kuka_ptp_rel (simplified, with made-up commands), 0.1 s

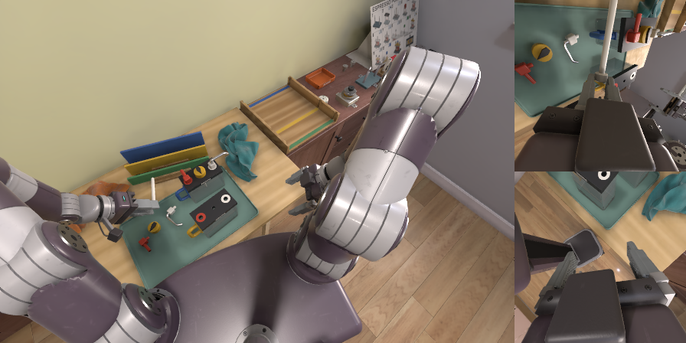R joints 50 -1 42 128 48 42 -165, 243 -233 1130, 20 54 -82, 94 -35 0, 94. L joints 25 45 -8 133 -114 -42 97, 378 185 1099, 14 -61 -78, 3 -78 62, 22. Torso joints 892. Base. Camera 6 -25 1753, 49 -19 -85, -36 -93 0

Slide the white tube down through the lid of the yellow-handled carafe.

L: PTP_REL {A1 -0.03, A2 -0.60, A3 0.19, A4 0.81, A5 1.26, A6 -1.39, A7 2.72}
L: GRIP(13.9)
